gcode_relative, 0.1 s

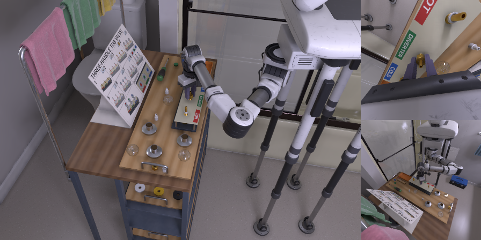R 594 -21 92, 0 0 -100, 81 58 0, 21. Camera 662 1103 1096, -2 -69 -72, -100 1 2

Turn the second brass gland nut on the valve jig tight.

G91 G1 X-0.1 Y0.3 Z0.0 A0.0 B0.0 C0.0 S36.5
